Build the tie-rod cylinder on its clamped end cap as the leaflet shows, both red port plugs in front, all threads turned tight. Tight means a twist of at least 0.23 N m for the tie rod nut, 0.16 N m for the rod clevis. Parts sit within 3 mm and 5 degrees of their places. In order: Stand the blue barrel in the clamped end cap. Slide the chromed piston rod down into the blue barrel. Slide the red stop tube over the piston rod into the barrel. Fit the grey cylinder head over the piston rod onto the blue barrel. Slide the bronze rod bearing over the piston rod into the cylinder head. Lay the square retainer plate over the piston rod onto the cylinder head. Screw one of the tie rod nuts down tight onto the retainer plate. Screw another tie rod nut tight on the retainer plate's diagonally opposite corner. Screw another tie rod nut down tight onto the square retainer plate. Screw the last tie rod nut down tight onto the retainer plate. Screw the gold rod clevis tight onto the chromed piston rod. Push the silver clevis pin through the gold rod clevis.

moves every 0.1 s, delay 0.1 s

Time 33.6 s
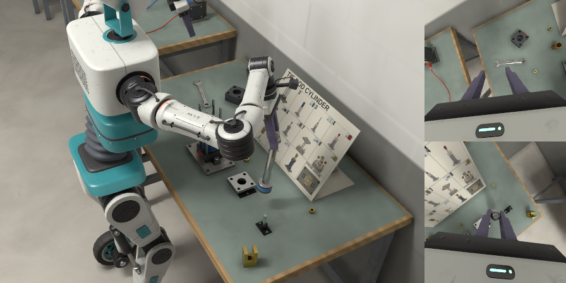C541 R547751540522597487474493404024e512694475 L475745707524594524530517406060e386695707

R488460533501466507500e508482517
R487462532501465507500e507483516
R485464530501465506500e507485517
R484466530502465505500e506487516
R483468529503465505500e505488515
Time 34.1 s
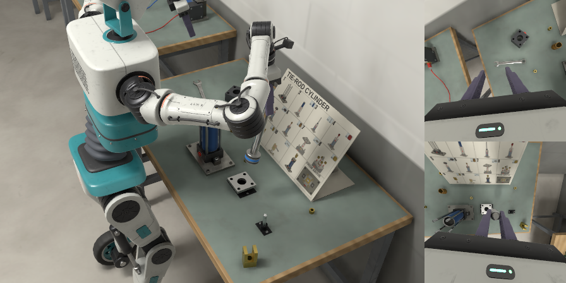C541 R540732557512599499539494408024e517685486 L475745707524594524530517406060e386695707

R482469529504465505500e505488517
R481469528504465504500
R479469528505465503500
R476471528506465502500
R474472529507465501500
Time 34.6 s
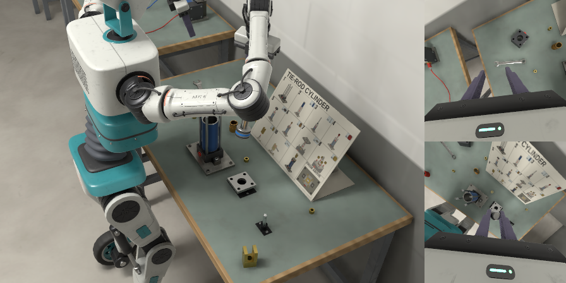C541 R529716573501599512588505452024e520679496 L475745707524594524530517406060e386695707

R471472530507465500500
R468473530507465500500
R463475530508467499500e503492521
R460478529509469499500e502492520
R459484526508474499500e502494519
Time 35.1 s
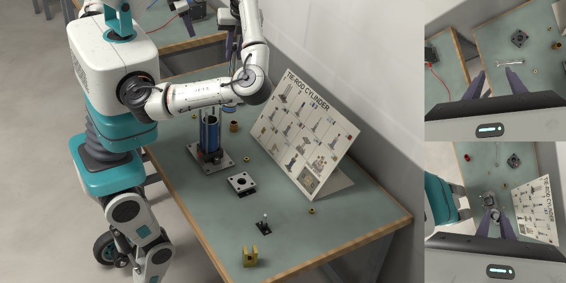C541 R512704590491597524599505516024e522676507 L475745707524594524530516406060e386695707

R462492521506479499500e502497517
R471501514504486499500e502501511
R481506508503491499500e502504505
R491509503e502505501
R497509500500499500500e502505498
